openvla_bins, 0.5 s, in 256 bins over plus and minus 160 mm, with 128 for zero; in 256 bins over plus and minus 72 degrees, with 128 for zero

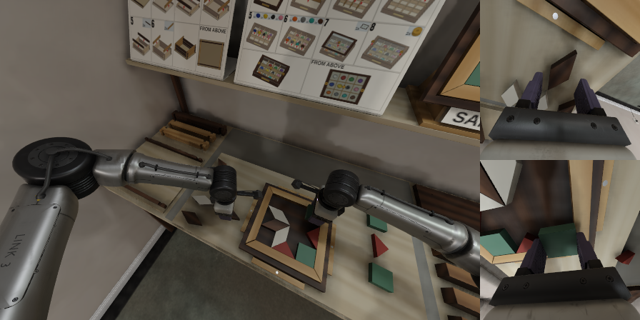R 264 182 552, 0 63 78, 42 -70 57, 53. L -44 171 569, 0 63 78, -15 77 -62, 56. Base. Head 5 51. Camera 618, 0 -63 -78

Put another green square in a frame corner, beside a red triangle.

129 131 132 128 128 129 119 129 132 133 128 129 129 152 128 128 128 128 128
